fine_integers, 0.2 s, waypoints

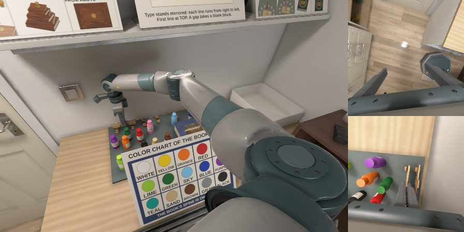R 755 -301 73, 0 0 -100, 88 -48 0, 3. L 436 547 331, 0 0 -100, 0 -100 0, 128. Base. Head -45 42. Camera 116 -57 696, 52 -53 -67, -71 -71 0
75516,-30094,7286,26956,16068,33,346,43628,54668,33147,31396,-5,-38,12800,0,0,0,-7859,7315

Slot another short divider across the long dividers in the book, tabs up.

72674,-32404,12309,28442,13444,-27,13,43591,54649,33164,31408,-5,-33,12800,7,14,4,-7849,7315
